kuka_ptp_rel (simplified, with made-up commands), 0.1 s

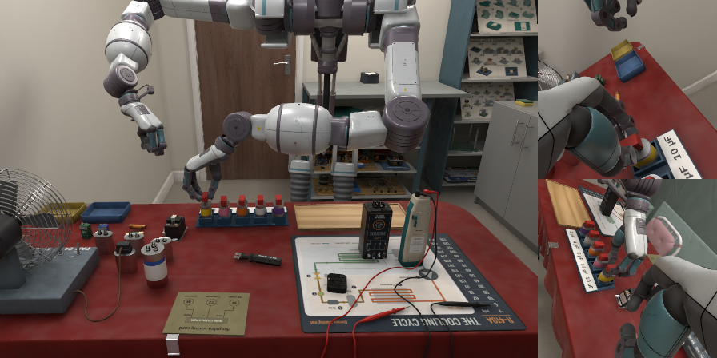R joints 59 103 -84 115 128 -34 -74, 375 -527 196, 1 -1 -100, 57 82 0, 10, tips 24 37 133, 26 80 136, 8 54 93. L joints 64 6 -90 96 44 -54 18, 440 -337 99, -1 -2 -100, -25 97 -1, 12, tips 22 -41 153, 34 -72 155, 9 -73 154. Torso joints 554. Base. Camera 1438 65 600, -90 -18 -39, -19 98 -1

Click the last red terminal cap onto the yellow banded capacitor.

L: PTP_REL {A1 -0.09, A2 -0.01, A3 -0.04, A4 -0.16, A5 -0.04, A6 0.14, A7 -0.09}
L: GRIP(0.3)
